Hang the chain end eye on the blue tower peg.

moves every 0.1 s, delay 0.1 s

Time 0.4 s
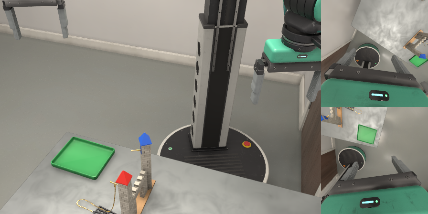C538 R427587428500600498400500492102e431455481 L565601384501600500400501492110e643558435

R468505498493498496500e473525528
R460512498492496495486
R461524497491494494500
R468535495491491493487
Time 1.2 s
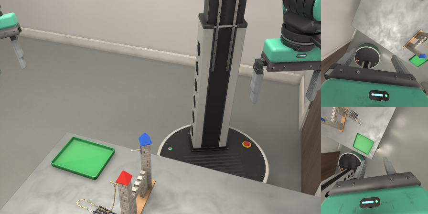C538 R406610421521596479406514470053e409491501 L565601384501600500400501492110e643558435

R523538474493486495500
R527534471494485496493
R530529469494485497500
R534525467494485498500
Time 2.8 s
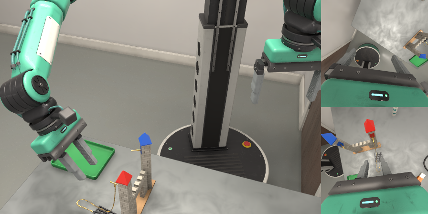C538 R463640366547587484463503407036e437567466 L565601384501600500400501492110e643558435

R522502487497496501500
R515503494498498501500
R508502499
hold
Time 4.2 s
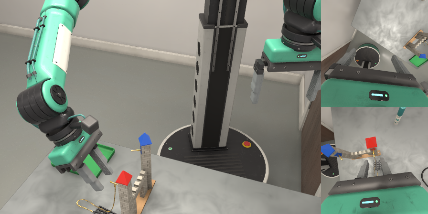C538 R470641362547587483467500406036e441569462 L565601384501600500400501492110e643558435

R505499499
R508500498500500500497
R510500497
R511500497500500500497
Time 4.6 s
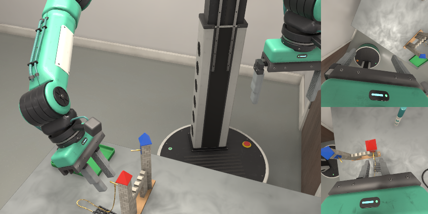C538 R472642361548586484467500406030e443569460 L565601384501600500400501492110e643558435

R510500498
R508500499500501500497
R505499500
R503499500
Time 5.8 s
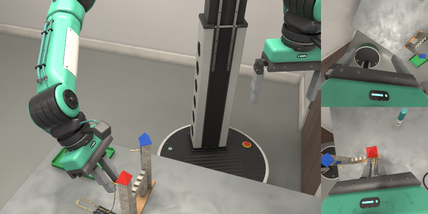C538 R476642360547587483466500406015e445570460 L565601384501600500400501492110e643558435

R501499501500500500497
hold
R501498501500500500497
hold
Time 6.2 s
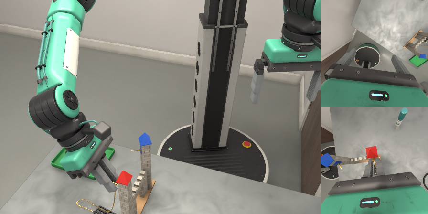C538 R476642360547586483466500406010e445570459 L565601384501600500400501492110e643558435

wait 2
R500497502500500500497
R498496502
R496496503
R494496504
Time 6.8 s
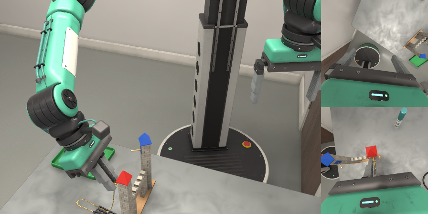C538 R475642360547587483466500406010e444570460 L565601384501600500400501492110e643558435

R491496505500499500500e497495499
R489495507500497500500
R489495511499492500500
R493496517500485500500
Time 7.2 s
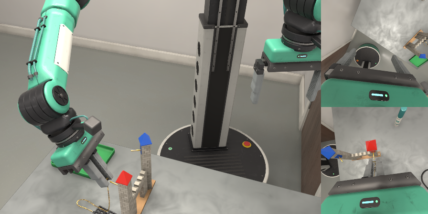C538 R471641362548586485470500405010e442568460 L565601384501600500400501492110e643558435

R499496523500482500500
R504496528500481500500
R511498532500480500500
R515499532500480500500
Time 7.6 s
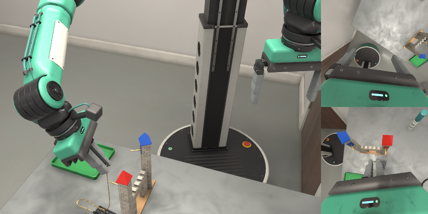C538 R471640373550586499499500400010e438567464 L565601384501600500400501492110e643558435

R518500527500482500500
R518500522500483500500
R516501515500486500500
R511500508500491500500
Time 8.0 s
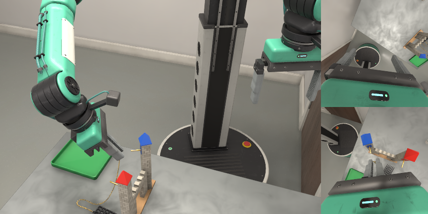C538 R478640382549586511523500403010e438567465 L565601384501600500400501492110e643558435

R505499503500496500500
hold
hold
R501498501500500500500
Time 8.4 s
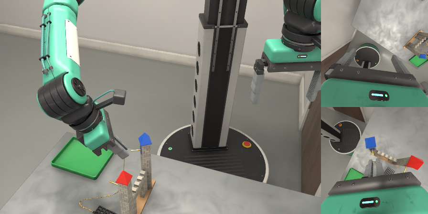C538 R479640383549586513527500404010e438568465 L565601384501600500400501492110e643558435

hold
hold
R503500502
R505500503
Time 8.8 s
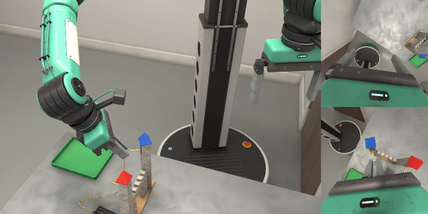C538 R479640383549586513527500404010e439568465 L565601384501600500400501492110e643558435

R508500504
R509500504
R510501504
R509501504
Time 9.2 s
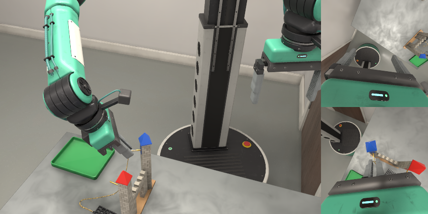C538 R482641384549586513527500404010e439568465 L565601384501600500400501492110e643558435

R508500504
R508500503
R506501502
R504501502
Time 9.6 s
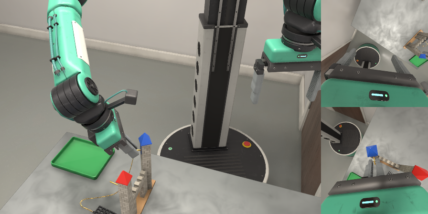C538 R485642385549586513527500404010e439569466 L565601384501600500400501492110e643558435

hold
hold
hold
R501499501500500500516
hold
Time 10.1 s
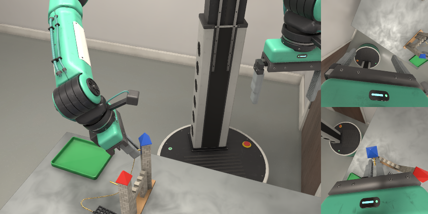C538 R485642385549586513527500404010e439570466 L565601384501600500400501492110e643558435

hold
hold
R499498501
R496497500
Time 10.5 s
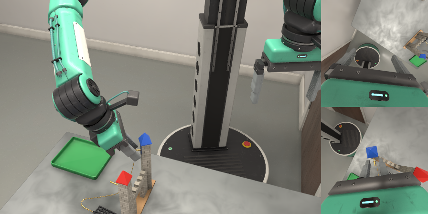C538 R485642385549586513527500404026e440570466 L565601384501600500400501492110e643558435

R489494498
R481491495500500500503e498491494
R475484494500500501523
R472475494
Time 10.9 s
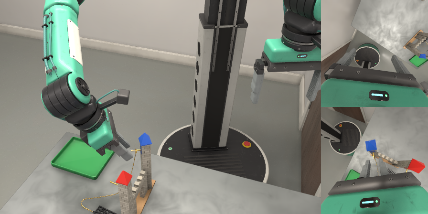C538 R478639383548586513527500404047e438566465 L565601384501600500400501492110e643558435

R476470495500500500511
R482469496
R490475498
R495482499
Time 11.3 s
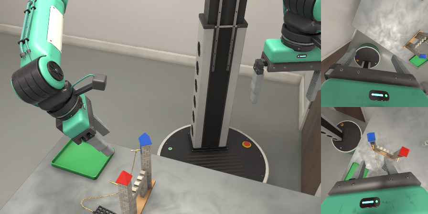C538 R470627380549586513527500404058e434561464 L565601384501600500400501492110e643558435

R498490501
hold
R501498501500500500503
hold
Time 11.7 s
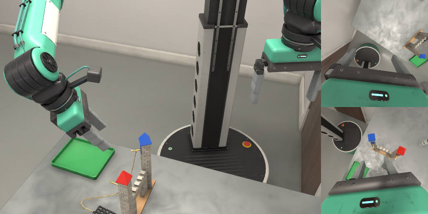C538 R469625380548586513527500404058e433560464 L565601384501600500400501492110e643558435

hold
hold
hold
hold
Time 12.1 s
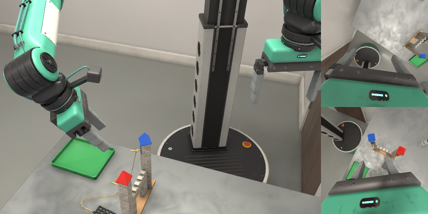C538 R469625380549586514527500404061e433560464 L565601384501600500400501492110e643558435

hold
hold
hold
hold
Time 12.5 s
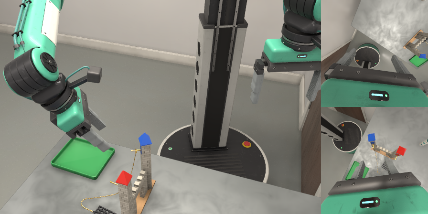C538 R469625380549586514527500404061e433560464 L565601384501600500400501492110e643558435

done
